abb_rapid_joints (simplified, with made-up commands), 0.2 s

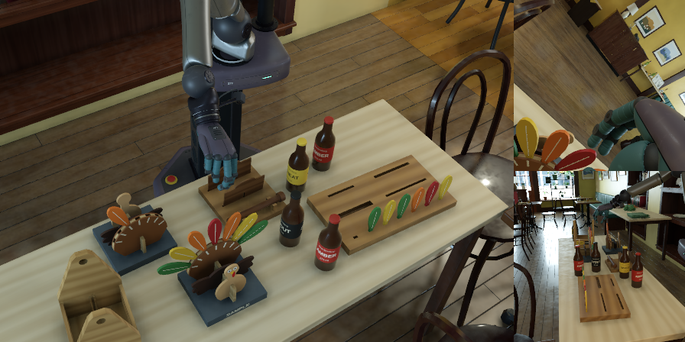R joints 53 31 35 91 27 15 -71, 645 -215 284, 32 -19 -93, 93 24 27, 20, tips 15 29 124, 24 64 125, 6 64 125, -10 40 66, -22 40 59. Torso joints 622. Base. Camera 1608 -523 1401, -63 26 -73, 33 94 5
MoveAbsJ [53.2,30.6,35.0,90.6,27.2,15.4,-70.7], v10, fine, tool0;
g_MoveTo 20.3;
Set_thumb [15.2,29.1,124.1];
Set_index [23.8,64.4,125.3];
Set_middle [6.3,64.5,125.1];
Set_ring [-10.0,40.1,65.9];
Set_little [-21.7,39.5,59.2];
Set_torso [621.6];
Set_base [0.0,0.0,0.0];

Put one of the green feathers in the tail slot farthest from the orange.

MoveAbsJ [43.5,28.0,31.3,93.8,27.7,12.4,-62.7], v300, fine, tool0;
Set_thumb [15.4,29.2,124.1];
Set_index [23.8,65.1,125.4];
Set_middle [6.3,65.1,125.2];
Set_little [-21.8,39.7,58.6];
